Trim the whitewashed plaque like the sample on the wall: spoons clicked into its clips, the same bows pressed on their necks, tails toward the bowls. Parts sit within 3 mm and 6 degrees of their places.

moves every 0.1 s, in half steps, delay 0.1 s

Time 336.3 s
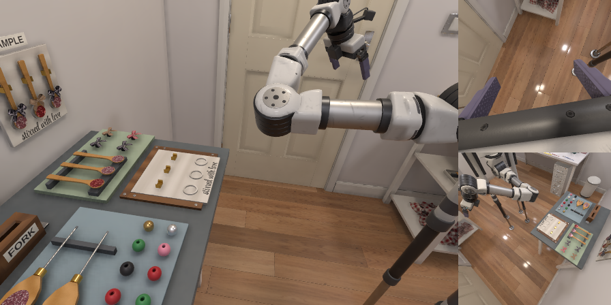C535 R598556458556580522542496409110e525557378

hold
B505500500
B517500500
B529500500
B531500500
B522500500
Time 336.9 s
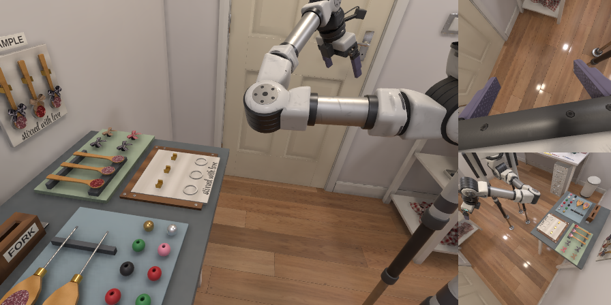C535 R591556463556580522542496409110e520557381

hold
hold
hold
hold
hold
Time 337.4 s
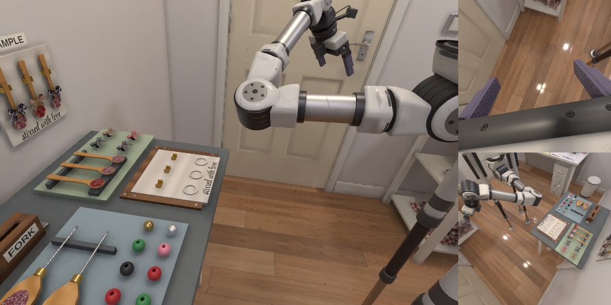C535 R588556464556580522542496409110e515557384

hold
R475502487500490500460
R446506476500476500460
R416508463499464501460
R398510455499456501500
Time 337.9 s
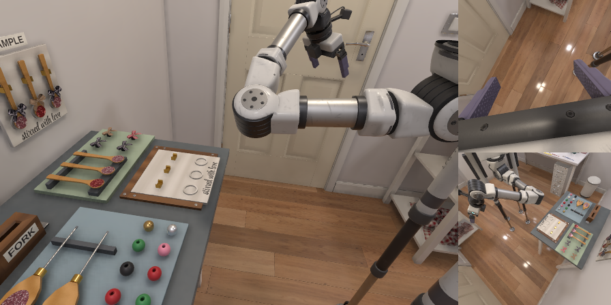C535 R580557461553580528552496415110e514558378

R387512449497450500500
R381514446497448500460
R378514446497450503500
R377514444497450503500
R378514443497448503500
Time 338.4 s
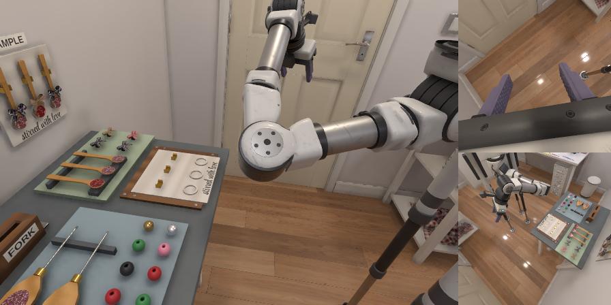C535 R546560446533581549587495450070e518564342

R378514443499448501500e532518420
R378514443499448501500
R377516441497448500500
R377516441496448501500
R377516441497448503500
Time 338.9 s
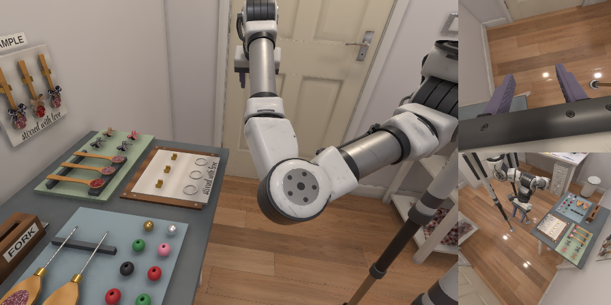C535 R517564432510582557599494491060e525567326

R376516440499448501500
R377518438499448501500
R377518438497448503500
R377520438497448503500e509498486
R377520438499448501500
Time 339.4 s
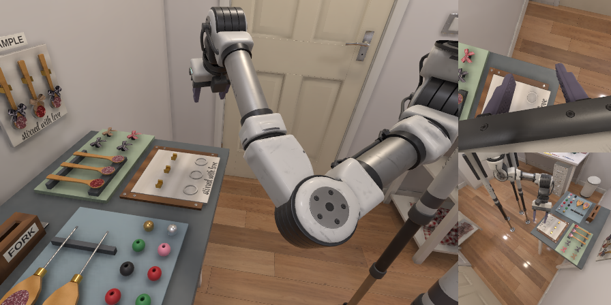C535 R484569416482583553593496538060e531566316

R379522437499446501500
R379522437497446503500
R379524437497448503500
R378526440499448501500
R381530440499448501500
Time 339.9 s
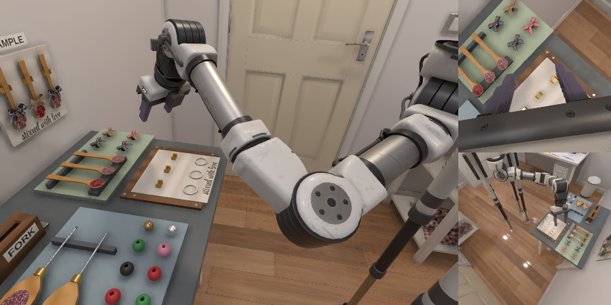C535 R451575399460584537565497576060e531565315

R383534442497448503500
R385538445497448503500
R398540455499454501500
R418542466499462501500
R444538480497472503500
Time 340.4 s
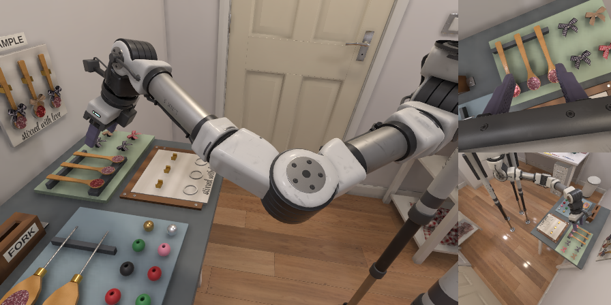C535 R422585384448584515525499597060e525561323

R465530491499480501500
R484518501
hold
R500500503499500501500
hold
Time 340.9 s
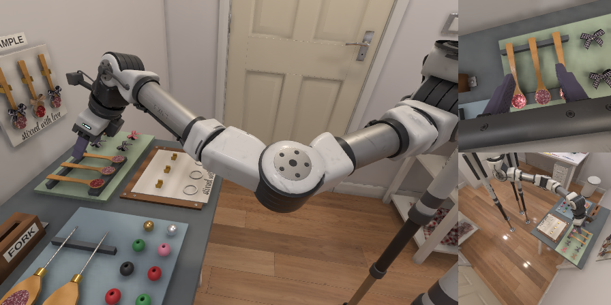C535 R416590382446584508513500599060e522561329

hold
R491524502500500500472
R481548503
R478560506
R480554505501502501468
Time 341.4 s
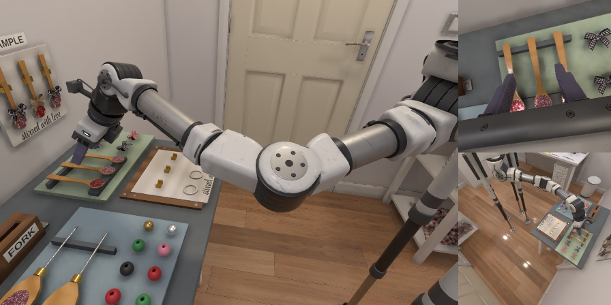C535 R414597383446584507513500599051e522563330

R484542503
R490530501500500500491
R494518503
R496510501
hold
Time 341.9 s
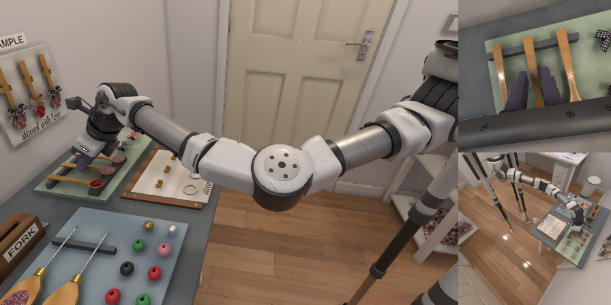C535 R411606384446584508514500599020e521566334

R500500500
R500500500500500500480
hold
hold
hold
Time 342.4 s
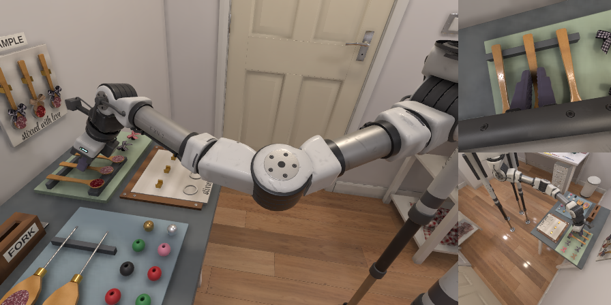C535 R410606384446584508514500599010e521567334

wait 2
R509482498
R521462497
R550454493e521504457
R576458488
R591470485
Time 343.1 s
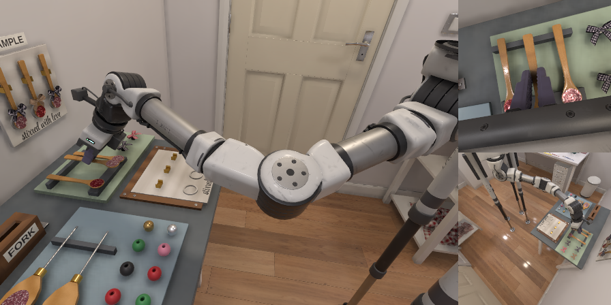C535 R418599383446584508514500599010e523566330

R599482484
R603492485
R603498485
R601506484
R601514484
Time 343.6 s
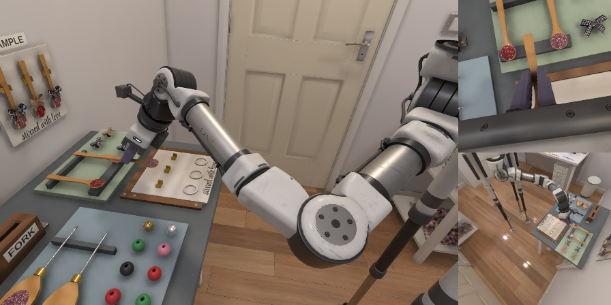C535 R443595378445583508514500599010e535572313

R593520486
R577526490
R553528493
R531526496
R513516499
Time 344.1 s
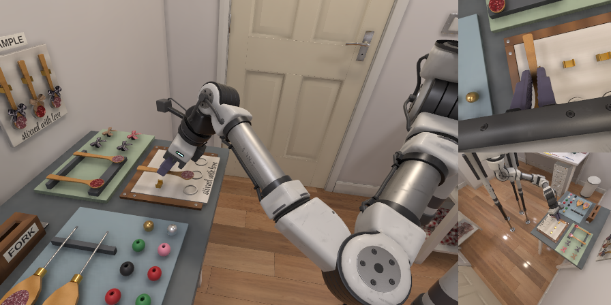C535 R463600375446584508514500599010e548581304

hold
hold
hold
R499520499
R499540499
R500540497
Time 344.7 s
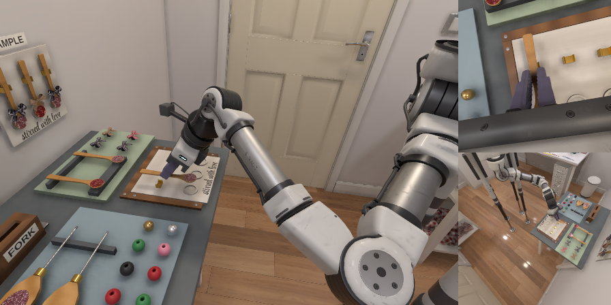C535 R464603375446584508514500599010e550582303

R500526500
R500520500
R500522500
R500526500
R500536500
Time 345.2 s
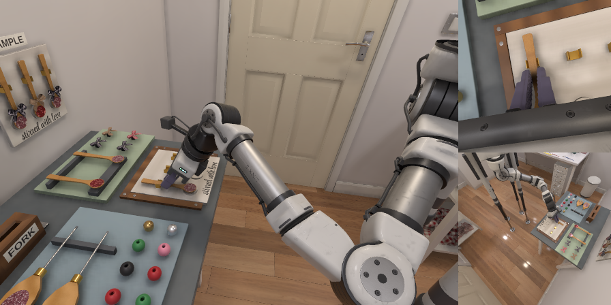C535 R464609375445583508514500599010e552586304

R500536500
R500528500
R500510500
R500492500
R500488500
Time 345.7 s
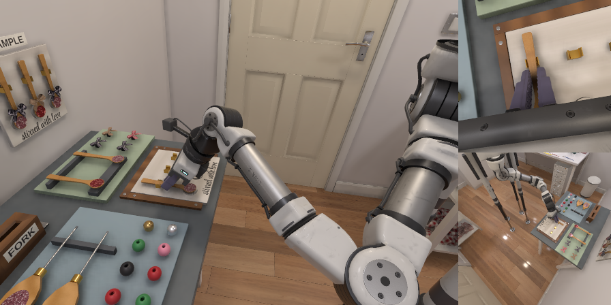C535 R464610375445583508514500599010e553587303

hold
hold
hold
R500506500
R500512500500500500510
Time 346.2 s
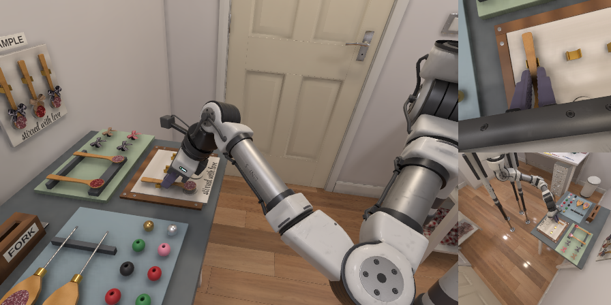C535 R464609375446584508514500599010e552585303

R500510500
hold
hold
R497498500
R493484501
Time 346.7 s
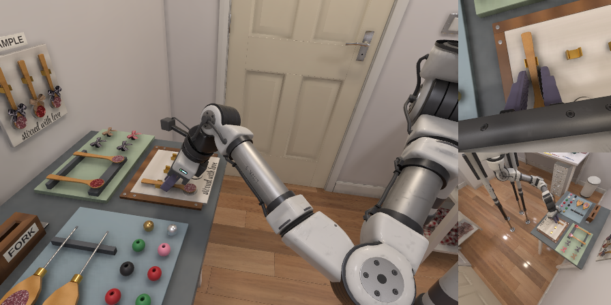C535 R464610375446584508514500599020e552586304

R489470502
R490474501
hold
hold
R500500500500500500480
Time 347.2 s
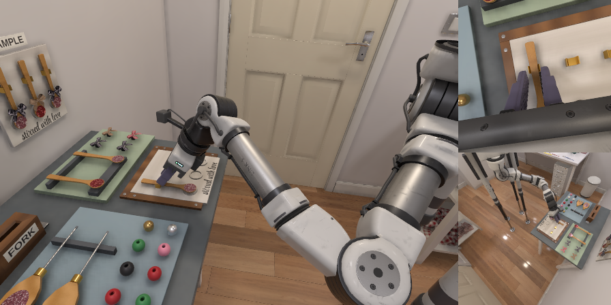C535 R462606375446584508514500599020e550583304

hold
hold
hold
hold
hold
R500504500
